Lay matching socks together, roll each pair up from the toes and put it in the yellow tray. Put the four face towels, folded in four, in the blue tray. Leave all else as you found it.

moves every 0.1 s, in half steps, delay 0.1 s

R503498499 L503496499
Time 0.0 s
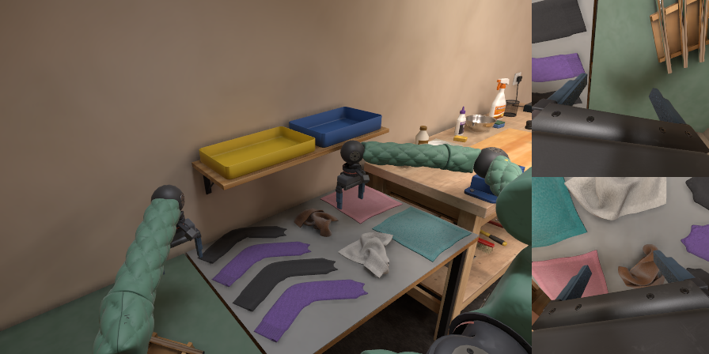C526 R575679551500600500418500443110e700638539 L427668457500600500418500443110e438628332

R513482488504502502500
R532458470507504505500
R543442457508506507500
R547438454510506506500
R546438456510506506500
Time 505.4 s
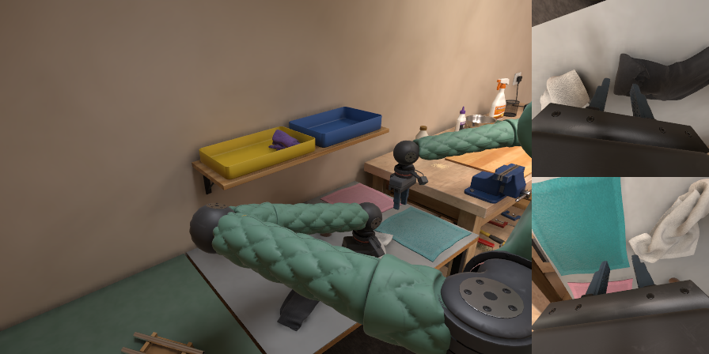C526 R619676536500600500423500436040e742601522 L564703478486599499401486491037e466612420

L500522496
L499522497
L501524498
L501520498500500500495
L499512497
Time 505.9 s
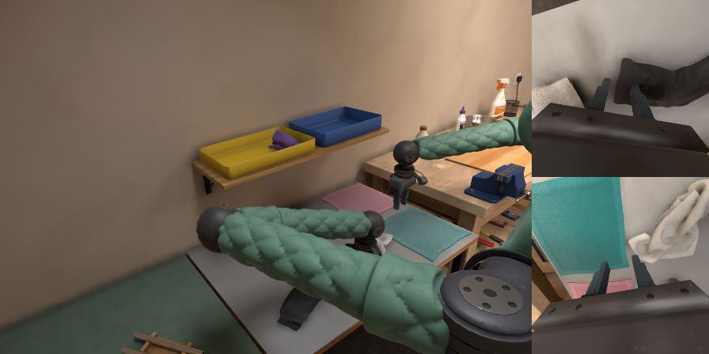C526 R618676536500600500423500436040e742600522 L564710477483599499402483490037e468615423

L494504498501500498490
L494498498502500496500
L495498496502500496496
L494500498502500496500
L493500497502500496495
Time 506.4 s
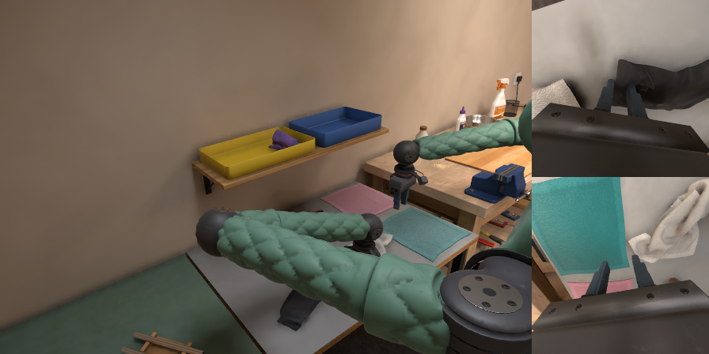C526 R618676536500600500423500436040e742600522 L563712477485599499402485490023e467616421

L493500497
L493500497500500496495
L494500498
L494500498502500496496
L495502496502500496500
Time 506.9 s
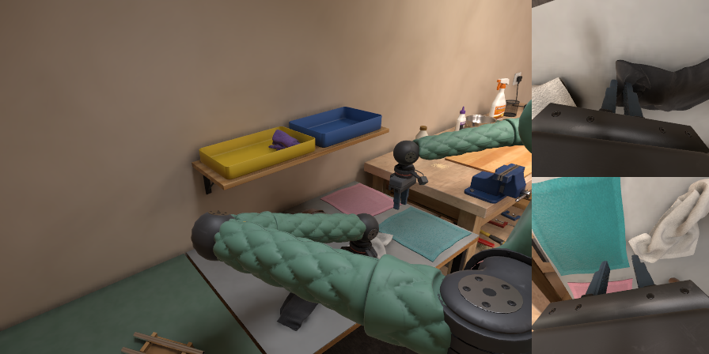C526 R618676536500600500423500436040e742600522 L561712477488599499401487490013e465617418

L493502495500500496495
hold
L494502498
hold
hold
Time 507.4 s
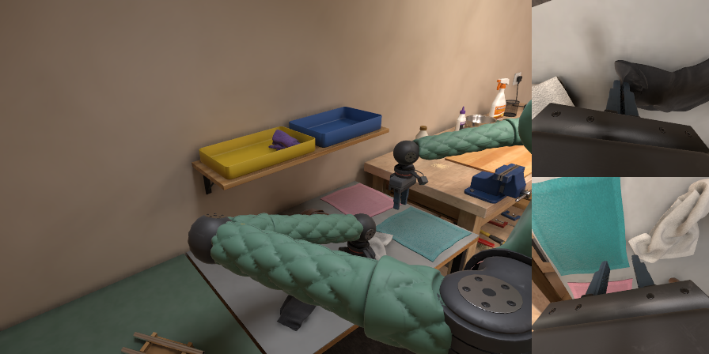C526 R618676536500600500423500436040e742600522 L560712477490599499401490490004e463617416

hold
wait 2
L495494496502500490500
L493488495504500480500
L493484497504498474500
L494480498502498473500
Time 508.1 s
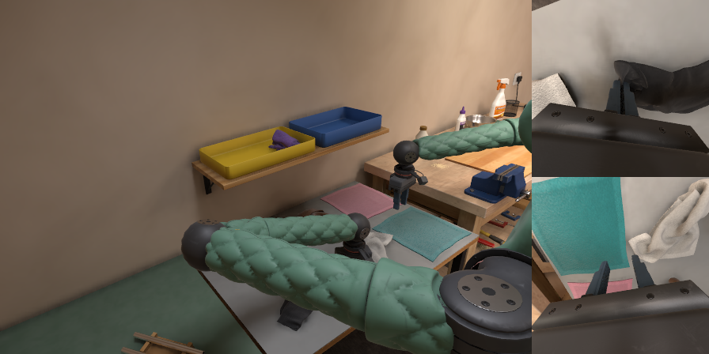C526 R618676536500600500423500436040e742600522 L559711477499600501401499490004e460618412

L494478498502500473500
L494480498504500474500
L491484496504500474500
L486484497504500474500
L484484496502500473500
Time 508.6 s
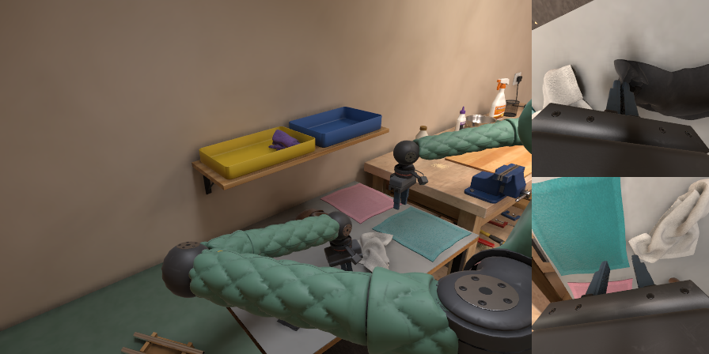C526 R618676536500600500423500436040e742600522 L557706477523597503403523490004e452623397

L484484496502500473500e483520452
L486484497502500473500
L486486498504498474500
L481494494504500469500
L476498495504500465500
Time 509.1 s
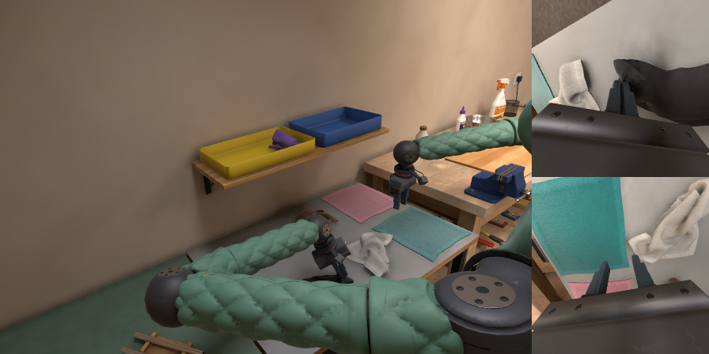C526 R618676536500600500423500436040e742600522 L554703477545589506412546490004e447628383

L474502496504500463500
L474502496505498465500
L477504497505498472500
L482508497503500476500
L482510497502500479500
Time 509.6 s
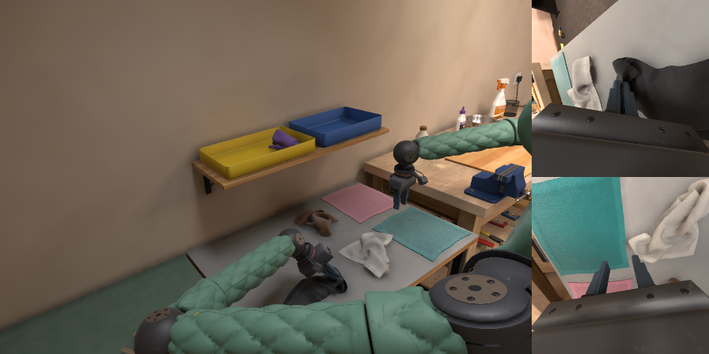C526 R618676536500600500423500436040e743600522 L547704476569572509429570492004e444640366

L484510496501500481500
L486508497502500486500e505524489
L486508497503500488500
L486506497502500490500
L489506495501500492500
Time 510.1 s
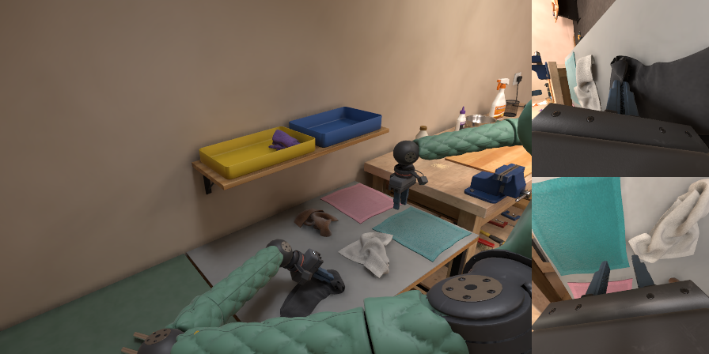C526 R618676536500600500423500436040e743600522 L543707476579561510439579493004e445647360

hold
hold
L501498498
hold
L499498497
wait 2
L501496498500500500510
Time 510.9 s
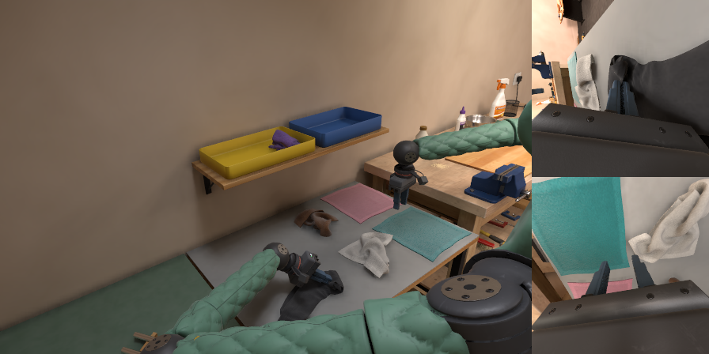C526 R618676536500600500423500436040e743600522 L542708476580559510441581493004e445649358

L503494499500500500511
L505492498
L505490498501500498508
L503492497
L501492498
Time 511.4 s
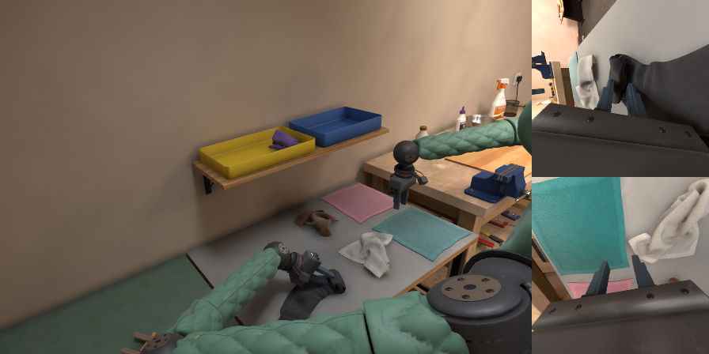C526 R618676536500600500423500436040e743600522 L543707476580559510442581493023e445649359

L491492496501500503500
L481492494
L474494494498500504500
L473494493498500504503
L474492496
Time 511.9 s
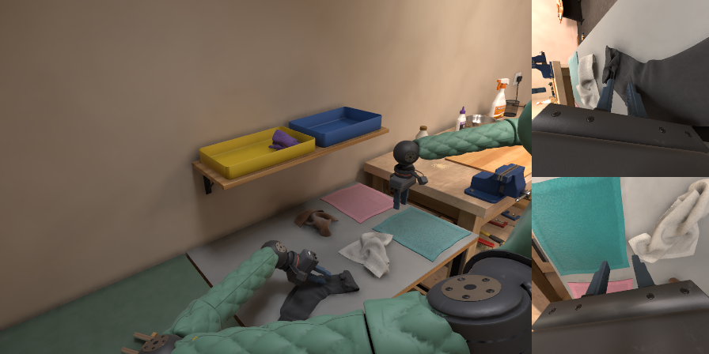C526 R618676536500600500423500436040e743600522 L539706475580560510441580493023e445648357

L476490495500500504505
L488484497498500514500
L503476499498500527500e492452531
L512472498496500531500e492444540
L511468500495500533505e495442545
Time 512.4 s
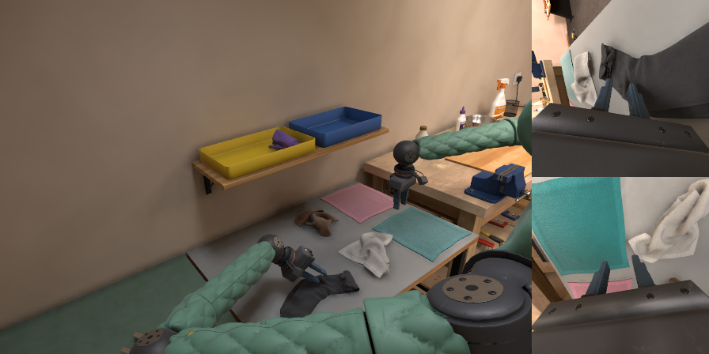C526 R618676536500600500423500436040e743600522 L535703475573568509432573492028e443641358

L509470499495500533500
L512470498498500532500
L518482499496500531500
L526492500495500533504
L530498501495500535500
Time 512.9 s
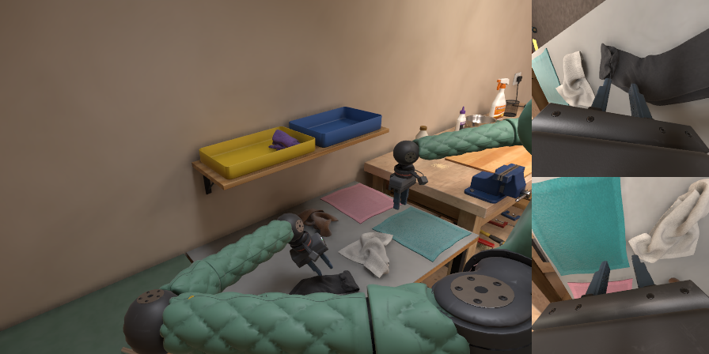C526 R618676536500600500423500436040e742600522 L539696475550586507414551490033e442627368

L527498502496500535500
L528496501496500535500e524460583
L528496501496500535504e528462585
L527494502496500535500e532464586
L526494500496500531500e537466584
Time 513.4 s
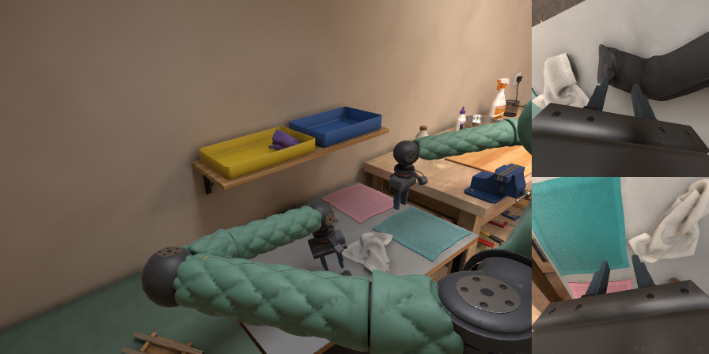C526 R618676536500600500423500436040e742600522 L546696476520598503403521488041e447617388

L516496498498500521500e524484553
Le514500525
hold
hold
L522516498497500512500
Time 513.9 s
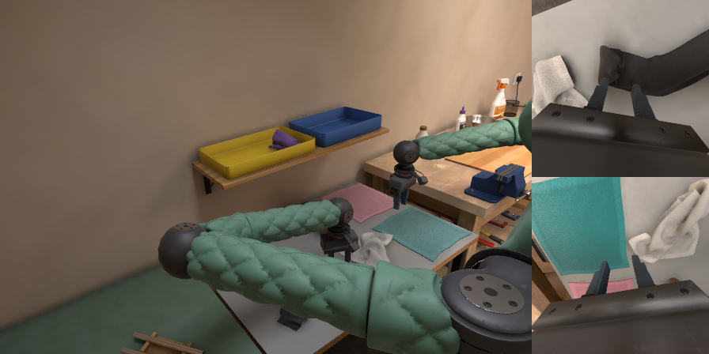C526 R618676536500600500423500436040e742600522 L550696477505600502401505488041e452612398

L545532501497502524500
L557538504496502531500
L551536501497502529500e566502598
L531530498499502519500e547508565
L509524495e520512525
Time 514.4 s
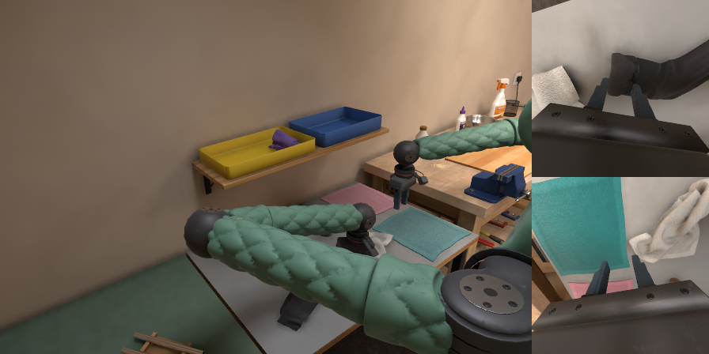C526 R619677536500600500423500436040e742600522 L560704478486599499402486489041e464612418

L498522495
L497522497
L501524498
L503522499500500500497
L498512499501500498500
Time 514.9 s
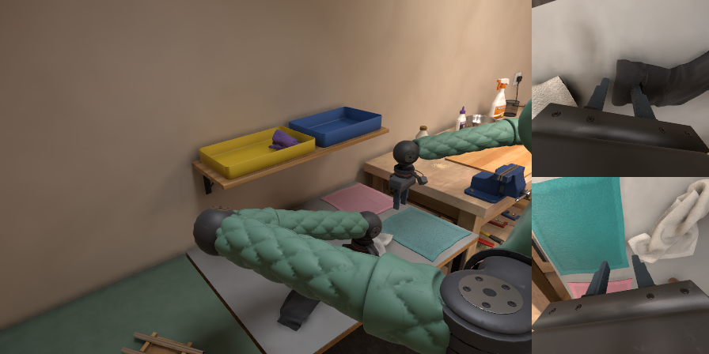C526 R618676536500600500423500436040e742600522 L561711477483598499402483490041e466615421

L494504498
L493498495502500496495
L495500496500500496490
L494500498
L494500498502500496495
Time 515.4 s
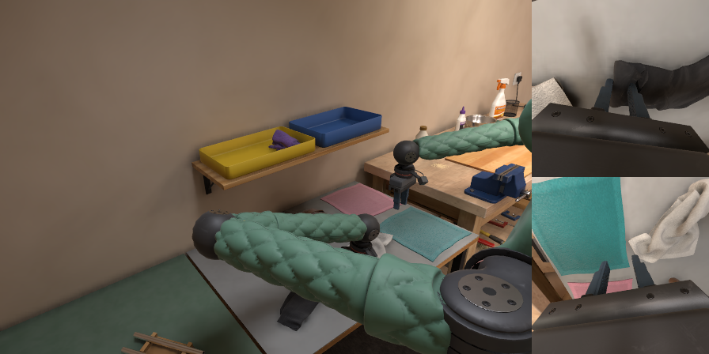C526 R618676536500600500423500436040e742600522 L560712477484599499402484490028e465617419

L494500498502500496500
L495502496500500496495
L493502497
L493502497502500496495
L493502495502500496500
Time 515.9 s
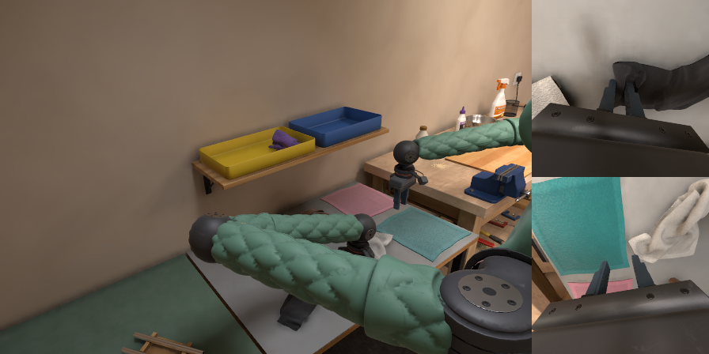C526 R618676536500600500423500436040e742600522 L559712477487599499401487490018e464617417

L495502496502500496496
L494504498
L495504496500500496495
L495504496
L495504496
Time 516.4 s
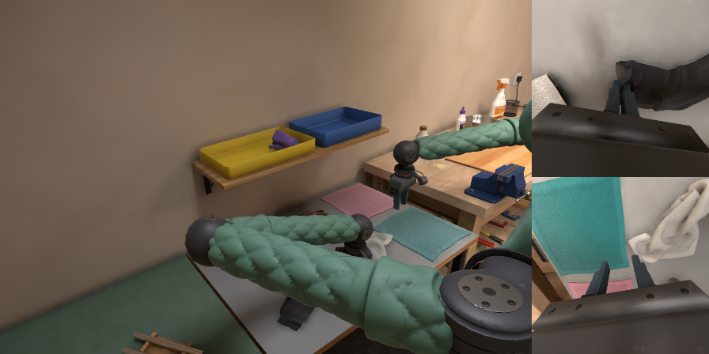C526 R618676536500600500423500436040e742600522 L557712477489599499401489489006e462617414

hold
L497504497
hold
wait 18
L495496496502500490500
L493488495502498479500
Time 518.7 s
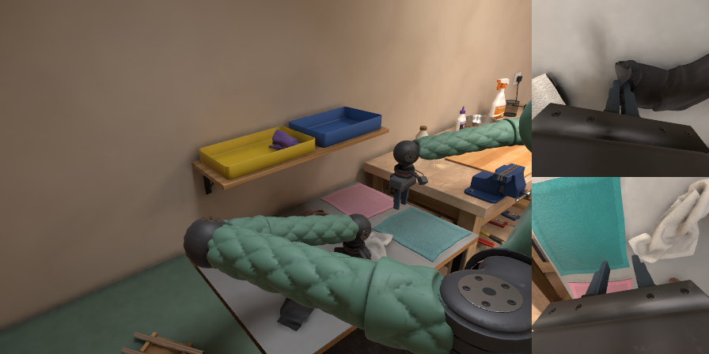C526 R618676536500600500423500436040e742600522 L557712477490599499401490490006e461618413

L491484494504498474500
L493480497504498474500
L494478498504498474500e473512450
L494476498504498474500
L491480496502498473500
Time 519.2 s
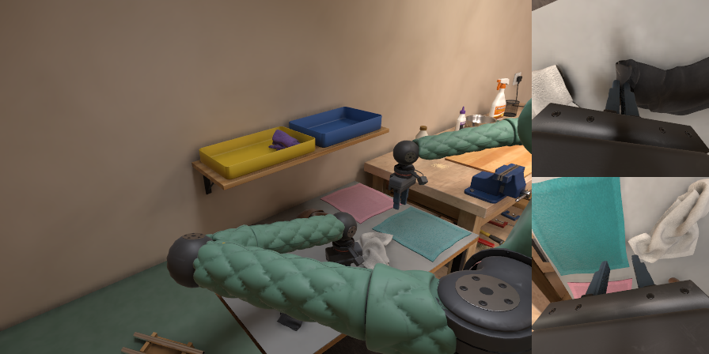C526 R618676536500600500423500436040e742600522 L555708477511599502401511488005e454620400

L486484497502498473500
L483486495504498474500
L482484497504498474500
L484484496504498474500
L484484498505498472500
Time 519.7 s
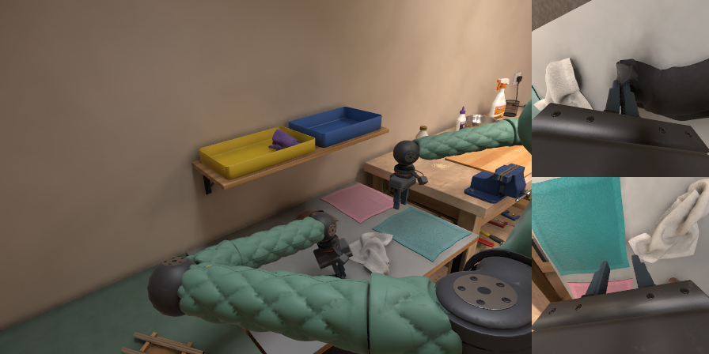C526 R618676536500600500423500436040e742600522 L552704476534594505407534487005e447625385

L481492494506498470500
L474498494505498465500
L470502494506498464500e491546436
L469504496505496465500e497544445
L474506496505496472500
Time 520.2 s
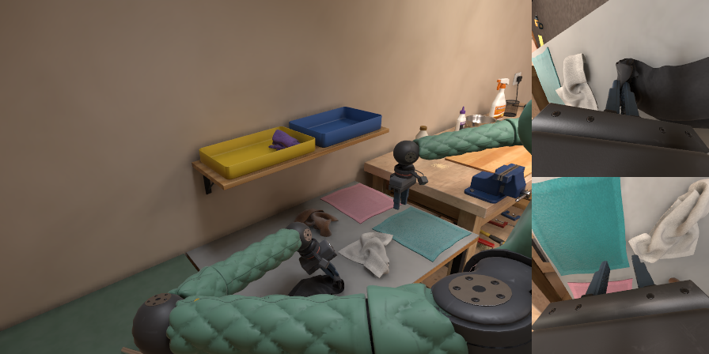C526 R618676536500600500423500436040e743600522 L546703476559580510421560487005e443634368

L480508496505498476500
L482510497504498480500
L482508497504498480500
L483510495504498484500
L484510496503500488500
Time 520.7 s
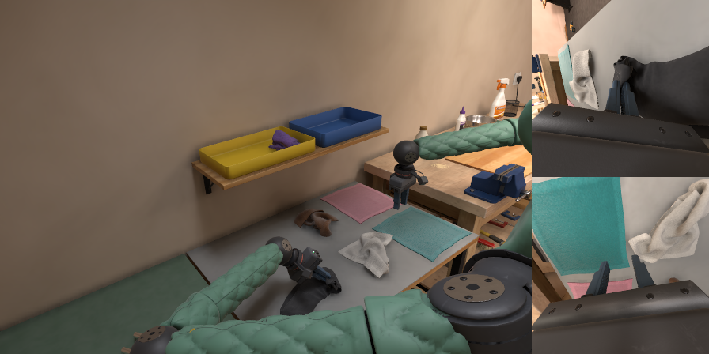C526 R618676536500600500423500436040e743600522 L540705475575565514436576488005e444644357

L488510497501500492500
L488508497503500493500
L493504497
hold
hold
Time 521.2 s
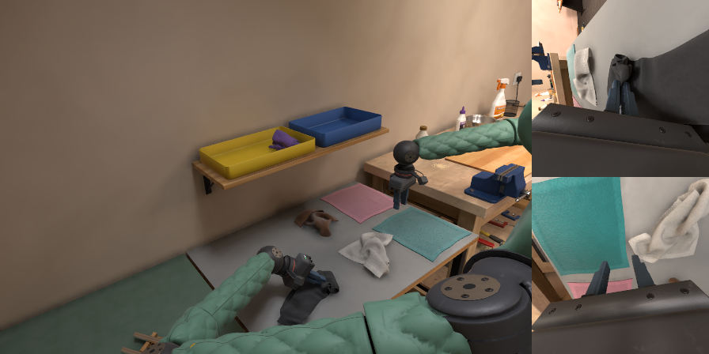C526 R618676536500600500423500436040e743600522 L536708475579559515442581490005e444648353

L501496498500500500510
L503494497
L505492498
L505492498500500500507
L503492499
L501492498
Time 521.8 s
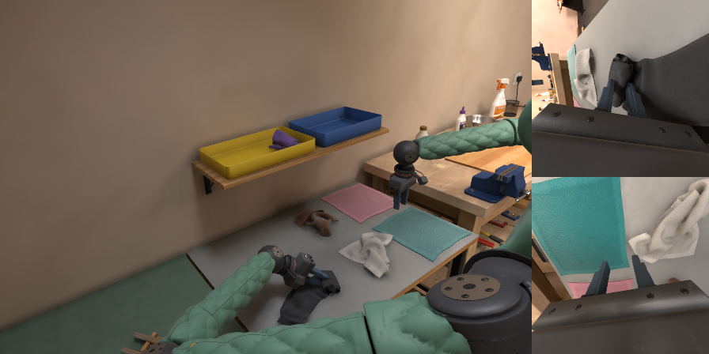C526 R618676536500600500423500436040e743600522 L537707475579559515442581490022e444648353

L491492496
L481492494499500502500
L475492492
L473492491498500504503e495488496
L473494491e496488498
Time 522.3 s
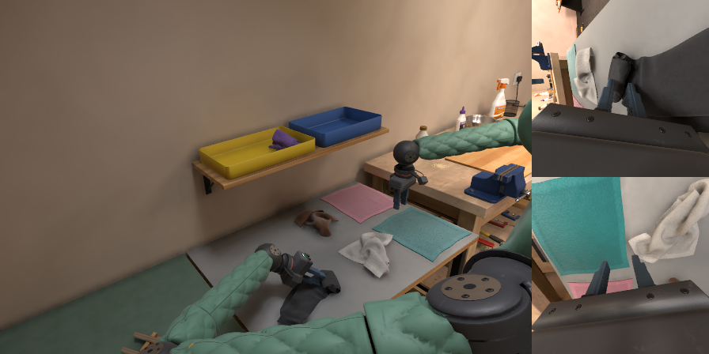C526 R618676536500600500423500436040e742600522 L534706475579560515441580489022e444647352

L476492495500500504506
L491484496498500514500
L503474497496500526500
L511470500494500530500
L511470500494500532505
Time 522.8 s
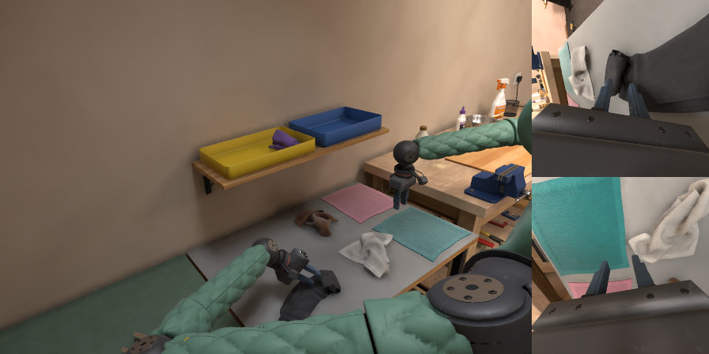C526 R618676536500600500423500436040e743600522 L530703474572568514433573488028e442640352

L511468500494500532500
L511470500494500532500
L517482500494502532500e503452562
L525492502495504535503
L530496501495504535500
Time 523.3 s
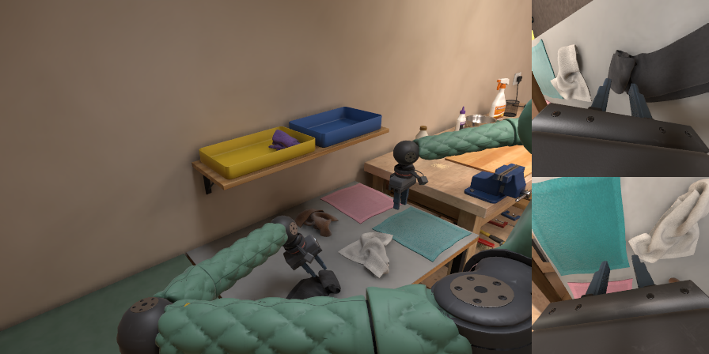C526 R618676536500600500423500436040e743600522 L534696474549586510415550484033e441626363

L528498501495504535500
L528496501495504535500
L528496501495506535505
L525496502495504533500
L525494502495504533500
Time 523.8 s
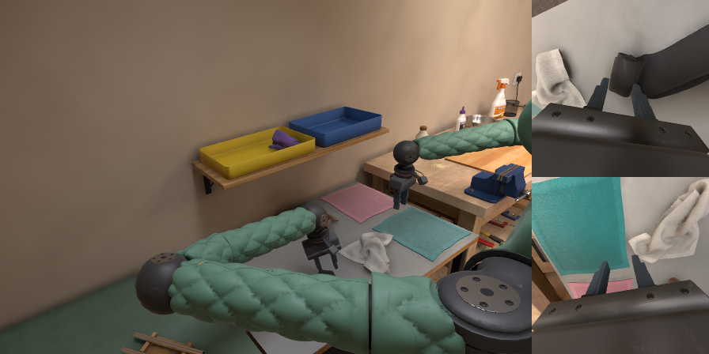C526 R618676536500600500423500436040e742600522 L541696475520598504403521486041e446617383

L515496500496502520500
Le511488526
hold
hold
L504514500499502513500
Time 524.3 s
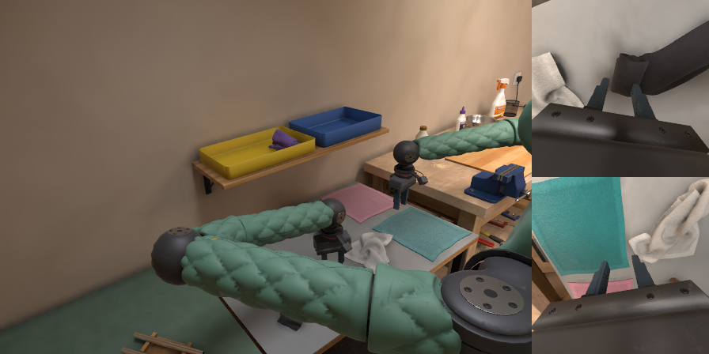C526 R618676536500600500423500436040e742600522 L545696476505600501401505488041e450611394

L509530504498502525500
L513538505496502531500
L509538504497502529500
L506532500499502519500
L502524496
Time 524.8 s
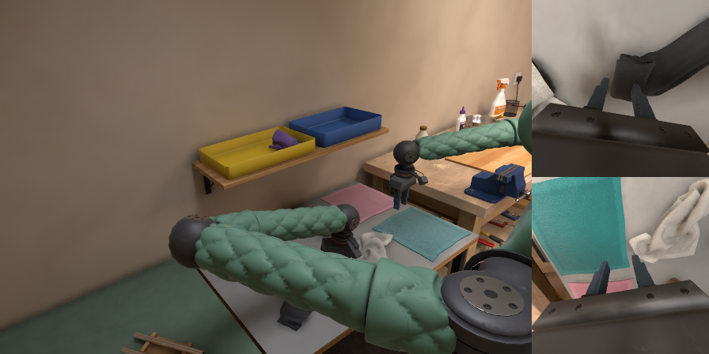C526 R619676536500600500423500436040e742600522 L547704477486599499402486489041e457611407

L498522495
L497522497
L501524498
L503522499500500500496
L499512497
